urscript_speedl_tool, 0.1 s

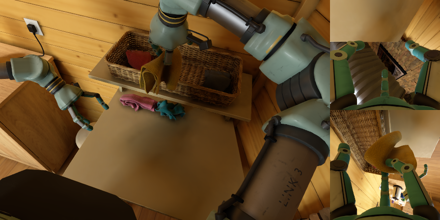R 24 333 456, -3 92 38, -82 19 -54, 59, tips 0 -88 145, 12 3 148, -11 6 149. L -219 599 414, 67 69 -28, 63 -33 70, 100, tips 0 58 147, 50 -29 146, -50 -29 146. Base. Camera 874, 6 79 61, 100 -7 0

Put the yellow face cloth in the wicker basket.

speedl(in_tool([0.081, 0.084, 0.023, -0.02, 0.20, 0.59]), a=5) # right
rq_move(176) # right
set_thumb([0.000, 0.000, 0.000]) # right
set_index([0.000, 0.000, 0.000]) # right
set_middle([0.000, 0.000, 0.000]) # right
speedl(in_tool([-0.013, 0.023, 0.009, -0.14, -0.34, -0.39]), a=5) # left
rq_move(75) # left
set_thumb([0.000, 0.000, 0.000]) # left
set_index([0.000, 0.000, 0.000]) # left
set_middle([0.000, 0.000, 0.000]) # left
set_base([0.000, 0.000, 0.00])
